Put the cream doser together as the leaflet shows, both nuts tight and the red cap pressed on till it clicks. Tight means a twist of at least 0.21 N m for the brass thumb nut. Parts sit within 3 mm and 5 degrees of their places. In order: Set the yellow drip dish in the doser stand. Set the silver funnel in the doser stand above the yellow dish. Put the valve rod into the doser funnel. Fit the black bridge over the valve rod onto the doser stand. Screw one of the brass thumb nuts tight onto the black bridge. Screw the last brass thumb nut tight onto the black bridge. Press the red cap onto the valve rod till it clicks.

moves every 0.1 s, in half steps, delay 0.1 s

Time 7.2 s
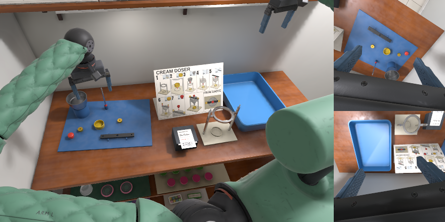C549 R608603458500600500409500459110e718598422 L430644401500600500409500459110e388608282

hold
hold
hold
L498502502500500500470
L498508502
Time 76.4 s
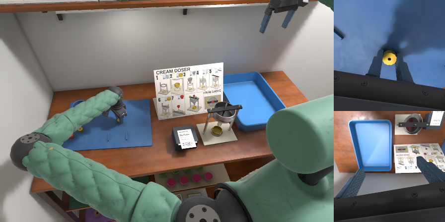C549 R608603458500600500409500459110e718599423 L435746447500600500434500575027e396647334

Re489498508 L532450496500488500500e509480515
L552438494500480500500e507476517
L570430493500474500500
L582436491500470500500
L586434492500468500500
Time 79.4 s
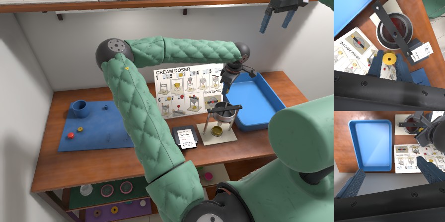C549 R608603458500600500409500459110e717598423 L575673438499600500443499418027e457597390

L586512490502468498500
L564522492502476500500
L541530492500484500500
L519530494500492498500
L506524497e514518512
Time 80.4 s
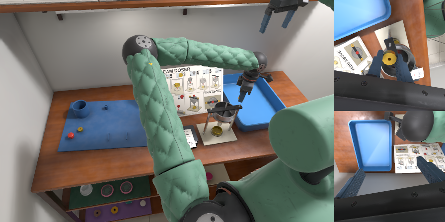C549 R608603458500600500409500459110e717598423 L593682436500600500463500407027e476598399

L500504498
L501512496
L505522495
L509528494
L507526495
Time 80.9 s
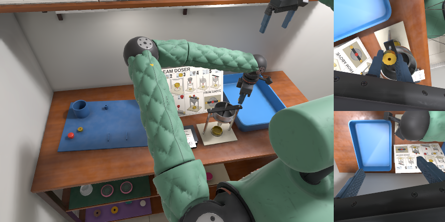C549 R608603458500600500409500459110e717598423 L594686436500600499463500407027e476600400

L503518495
L501506494
hold
L499496496
hold
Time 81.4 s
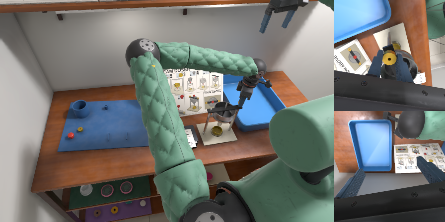C549 R608603458500600500409500459110e717598423 L595690435500600500463500407027e478602401

hold
L500500498
L500502498
L499502496
L497504496
L497506496
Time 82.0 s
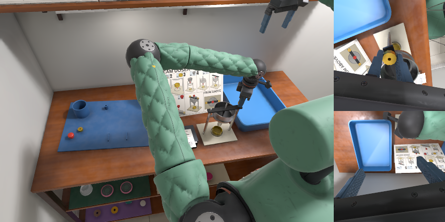C549 R608603459500600500409500459110e717598423 L595691435500600499463500407027e478603402

L500506498
L500506498
L500506498
L500504498502498500500
hold
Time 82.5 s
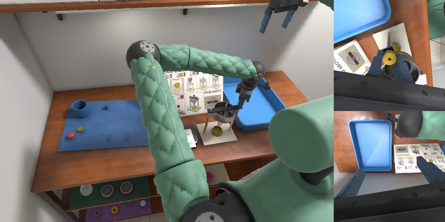C549 R608603458500600500409500459110e717598423 L595694435500600499463500407027e478604402

L500502498
hold
hold
L500502498500544500500e507518507
L500502498500588500500
L500502498502604500500
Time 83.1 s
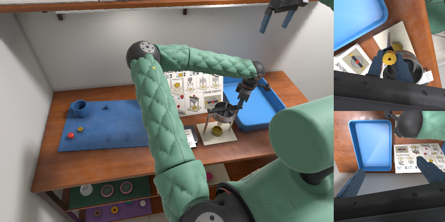C549 R608603458500600500409500459110e717598423 L595694435500600499445500417027e478605402

L500502498500608500500e498538509
L500502498500608500500
L500502500502606500500e501534508
L500502500500608500500
L500502498500608500500e503532507
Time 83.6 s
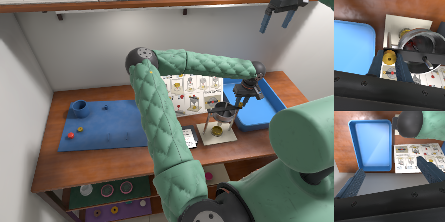C549 R608603458500600500409500459110e717598423 L595694435500600500400500500027e476612403

L500502498500606498500
L500502498500604500500e501530506
L500502498500608500500
L500502498500608500500e503528506
L500502498500608500500
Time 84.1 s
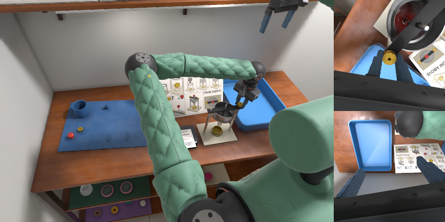C549 R608603458500600500409500459110e717598423 L595694435499600500437500578027e475617404

L500502498500606498500e501524504
L500502498500608498500
L500502498500608500500
L500502498500606500500e501526504
L500502498500608500500
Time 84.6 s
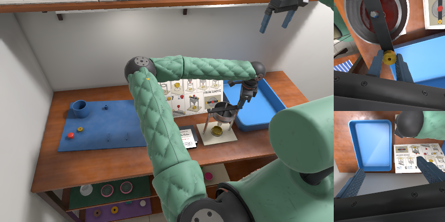C549 R608603458500600500409500459110e717598423 L595694435500600500540500592027e474622404

L500502498500606500500e503522504
L500500498500606500500
L500500498500606500500e503522504
L500500498500606500500
L500500498500606500500e505518503
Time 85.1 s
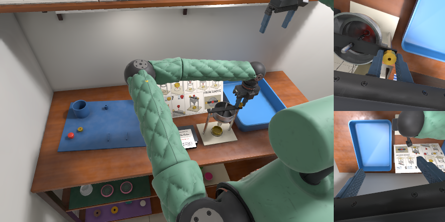C549 R608603458500600500409500459110e717598423 L595694435500600500597500526027e474625405

L500500498500606500500
L500500498500608500500e505518503
L500500498500604500500
L500500498500608500500e505518503
L500500498500598500500
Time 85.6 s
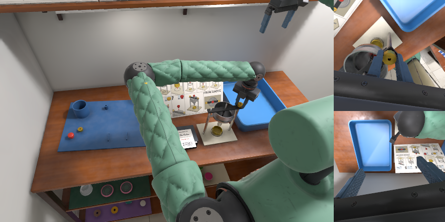C549 R608603458500600500409500459110e717598423 L595694435500600500568500426027e473628405

L500500498500562500500
hold
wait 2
L500500498500500500511
hold
hold
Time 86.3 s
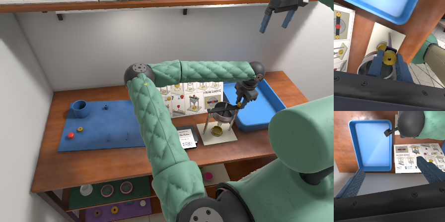C549 R608603458500600500409500459110e717598423 L595694435500600500536500407027e473629405

hold
hold
hold
L499496496500476500500
L499496496500432500500e509494502
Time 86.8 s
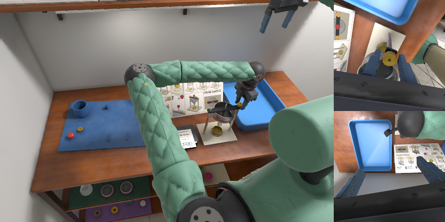C549 R608603459500600500409500459110e717598423 L595694435500600500536500407038e473629405

L500498498500400500500
L500496498500392500500
L499496496500390500500e507500503
L499496496500390500500
L500498498500392500500e509494502
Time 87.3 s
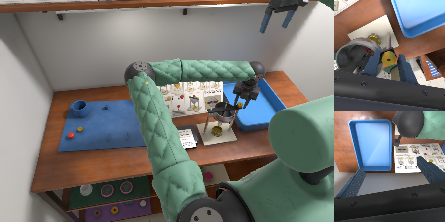C549 R608603459500600500409500459110e717598423 L595694435500600500594500467038e473627405

L500498498500388500500
L497496496500390502500
L497496496500388500500e509494502
L500496498500390500500
L500496498500390500500e509494502
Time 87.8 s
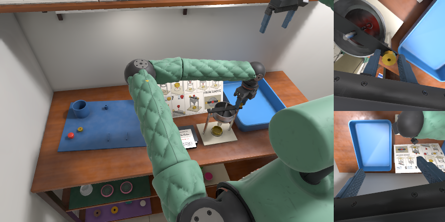C549 R608603458500600500409500459110e717598423 L595694435500600500583500556038e474624405

L499498496500388500500
L499496496500390500500e506490501
L499496496500390500500
L500496498500390500500
L500496498500390500500e511490502
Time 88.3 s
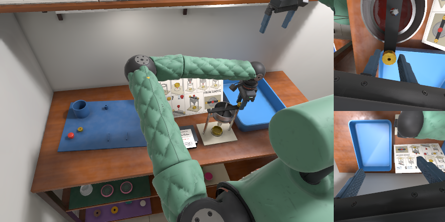C549 R608603458500600500409500459110e717598423 L595694435500600500483500599038e474620404

L497498496500388500500
L497498496500388500500e513486502
L499498496500390500500
L500494498500390500500
L499496496500390500500e508488501
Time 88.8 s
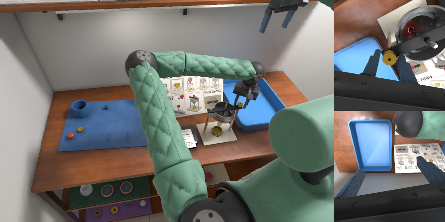C549 R608603458500600500409500459110e717598423 L595694435500600500406500535038e476614404

L499498496500392500500
L499498496500390500500e510484500
L500496498500390500500
L500496498500392500500
L499498496502390500500e514480499
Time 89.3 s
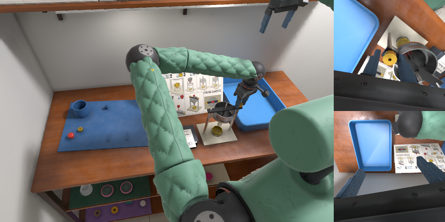C549 R608603458500600500409500459110e717598423 L595694435500600499422500437038e477608403

L499496496502390500500
L499496496500416500500
L498496498500456500500
hold
hold
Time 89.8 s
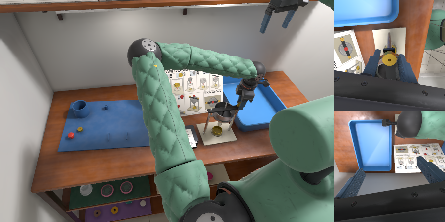C549 R608603458500600500409500459110e717598423 L595694435500600500490500400038e479602402

L499498496500502500463
hold
hold
hold
L500498498500524500500e505512505
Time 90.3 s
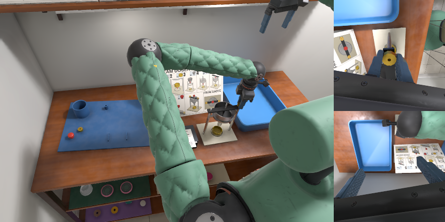C549 R608603458500600500409500459110e717598423 L595694435500600500491500400027e479602402

L500498498500568500500
L500498498500600500500e496536509
L500498498500612500500
L500498498500614500500e498538509
L500498500500612500500
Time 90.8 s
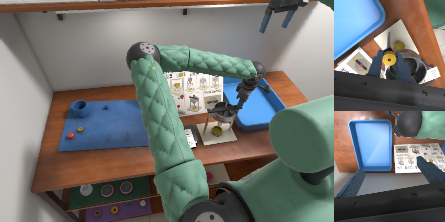C549 R608603458500600500409500459110e717598423 L595694435500600500434500425027e478607403

L500498500500614500500e495536507
L500498500500614500500
L500498500500612500500e503532507
L500498500500610500500
L500498500500612500500e501530506
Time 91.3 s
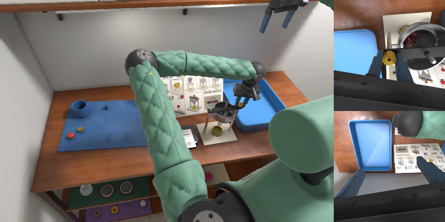C549 R608603458500600500409500459110e717598423 L595694435500600500400500509027e476614404

L500498500500612500500
L502498500500612500500e503526506
L502498500500612500500
L502498500500612498500e501524504
L502498500500612498500
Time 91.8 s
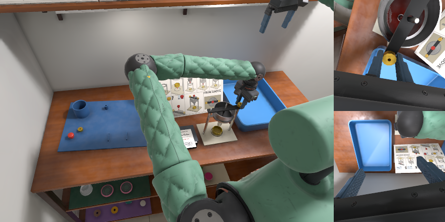C549 R608603458500600500409500459110e717598423 L595694435499600500467500594027e475619404

L502498500500610498500
L502498498500612498500e501526504
L502498498500614498500
L502498498500614498500
L502498498500612498500e503524504
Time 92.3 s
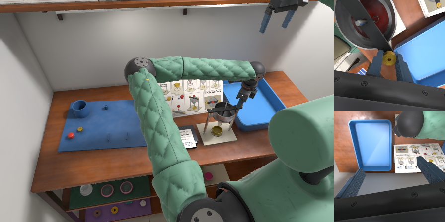C549 R608603459500600500409500459110e717598423 L595694435499600500565500576027e474623405

L502498498500612500500
L502498498500612500500e505516503
L502498498500612498500
L502498498500612498500e505518503
L500498498500614500500
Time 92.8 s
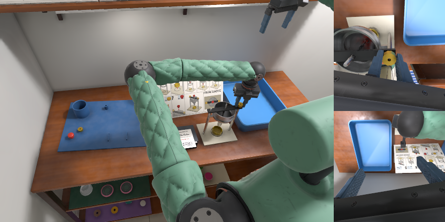C549 R608603458500600500409500459110e717598423 L595694435500600500599500483027e474627405

L500498498500612500500
L500498498500610498500e505522503
L500498498500588498500
L500498498500542500500
hold
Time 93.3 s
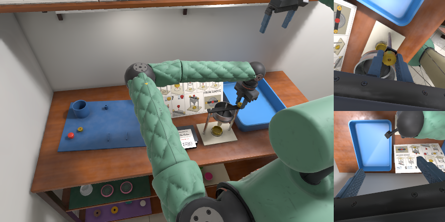C549 R608603458500600500409500459110e717598423 L595694435500600500546500411027e473629405

hold
L500498498500500498511
hold
hold
hold
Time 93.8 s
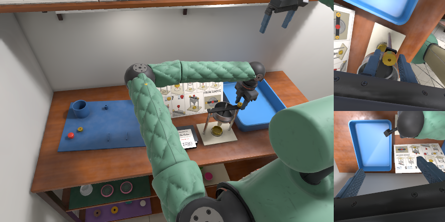C549 R608603459500600500409500459110e717598423 L595694435500600500536500407038e473629405

L499496496500492500500
L499496496500454500500e509496502
L499496496500414500500
L499496496500394500500
L497496496500390500500
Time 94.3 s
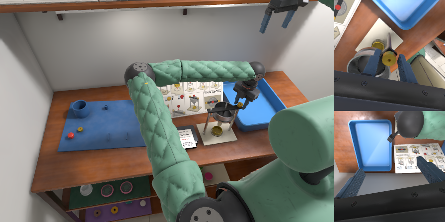C549 R608603458500600500409500459110e717598423 L596694435500600500573499431038e473628405

L498496498500390502500e509492502
L500496498500390502500
L501496496502392500500
L499498496502390500500e502500502
L498498498500390500500e509492502
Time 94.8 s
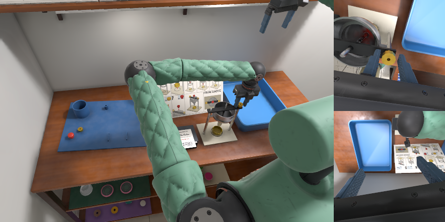C549 R608603458500600500409500459110e717598423 L596694435500600500598500518038e474626405

L500496498500390500500
L499496496500390500500e509496502
L499496496500388500500
L497496496500390500500e506490501
L497498496500390500500
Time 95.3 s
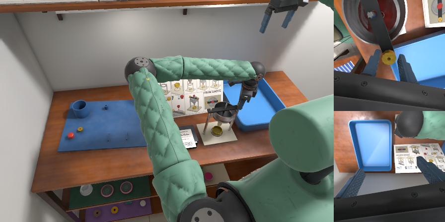C549 R608603458500600500409500459110e717598423 L596694435500600500534500594038e474622405

L500496498500388500500
L500496498500390500500e509494502
L500496498500390500500
L499496496502388500500e506490501
L499498496500390500500e508486501
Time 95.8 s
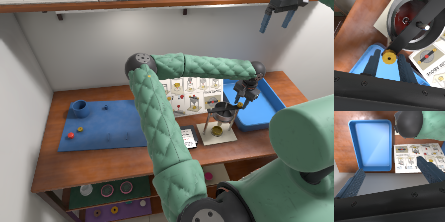C549 R608603458500600500409500459110e717598423 L596694436500600500429500570038e475618404

L497498496500390500500
L500496498500388500500
L499496496500390500500e513488502
L499498496500390500500
L499496496502388500500e512482500
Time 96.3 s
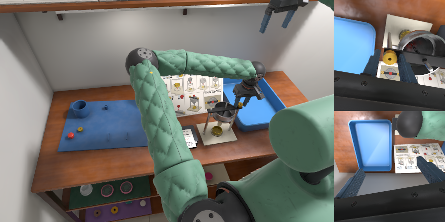C549 R608603459500600500409500459110e717598423 L595694435499600500403499474038e476612403

L499496496502390500500
L499496496500390500500e512482500
L500498498500390498500
L500496498500398500500e512482500
L499496496500436500500
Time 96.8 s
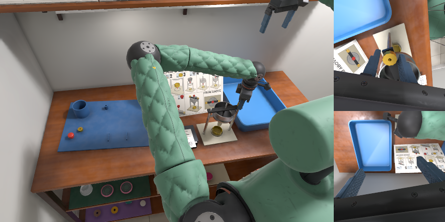C549 R608603458500600500409500459110e717598423 L595694435500600500473500404038e478605402

hold
L497498496
L498498498500500500463
hold
hold
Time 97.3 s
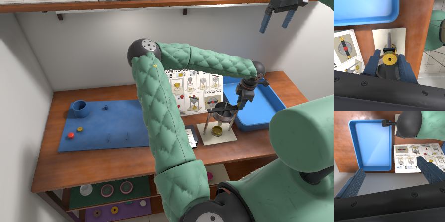C549 R608603458500600500409500459110e717598423 L595694435500600499492499400038e479602402

hold
hold
hold
L500496498502508500500
L500496498502546500500
L500496498500588500500e498534509
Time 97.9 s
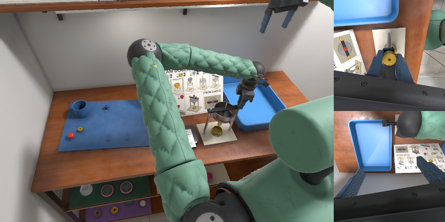C549 R608603458500600500409500459110e717598423 L595694435500600499490499401027e479603402

L500496498500606500500
L500498498500610500500e498538509
L500498500500612498500
L500498500500610498500e501534508
L500498500500610500500
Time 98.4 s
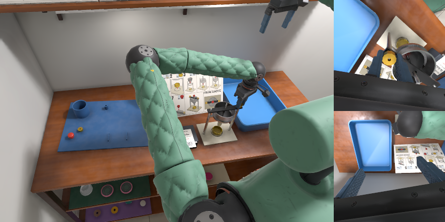C549 R608603458500600500409500459110e717598423 L595694435500600500413500450027e477610403

L500498500502614500500
L500498500502612500500e499532506
L500498500500612500500
L500498500500610500500e503526506
L502498500500610498500
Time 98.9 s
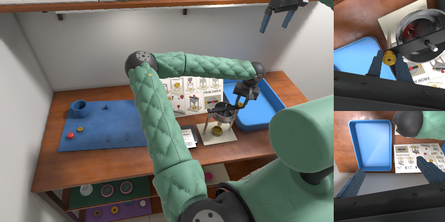C549 R608603458500600500409500459110e717598423 L595694435499600500413500550027e475616404

L502498500500610498500e499528504
L502498500502612498500
L502498500502612498500e501524504
L502498500500610498500
L502498498500612498500
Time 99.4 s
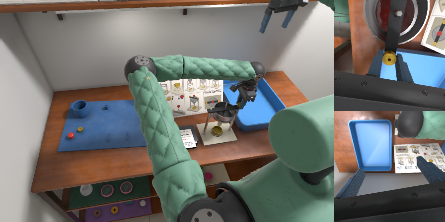C549 R608603458500600500409500459110e717598423 L595694435499600500488500599027e475621404

L502498498500612498500e503524504
L502498498500610498500
L502498498500610500500e503522504
L502498498500612500500
L502498498500612498500e505516503
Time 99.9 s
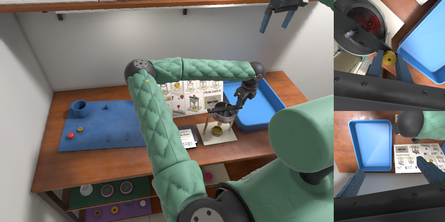C549 R608603458500600500409500459110e717598423 L595694435500600500585500552027e474625405

L502498498500612498500
L502498498500610500500
L500498498500612500500e505518503
L500498498500612498500
L500498498500612498500
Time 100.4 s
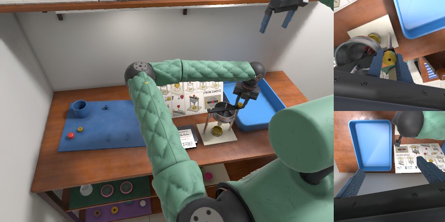C549 R608603458500600500409500459110e717598423 L595694435500600500588500453027e474627405

L500498498500604500500e505518503
L500498498500566500500
hold
hold
hold
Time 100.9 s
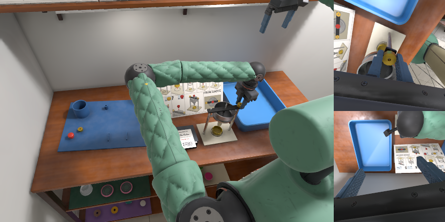C549 R608603458500600500409500459110e717598423 L595694435500600500536500407027e474629405

L500498498500500498511
hold
hold
hold
L499496496500476500500
